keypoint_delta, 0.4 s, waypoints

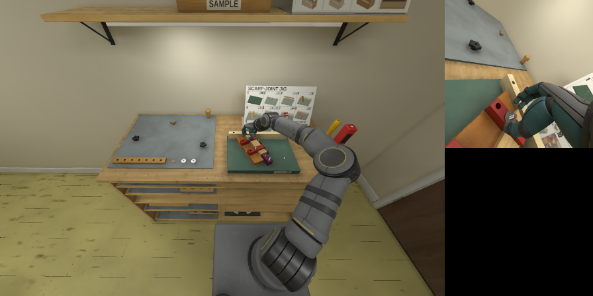R 142 584 602, -1 100 2, -50 -2 87, 38, tips 12 14 104, 20 64 105, 5 65 106. Base. Head 0 49. Camera 1545, 0 75 66, 100 0 0

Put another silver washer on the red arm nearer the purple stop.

R345482453503499494498500502t500500500i499500500m500500500
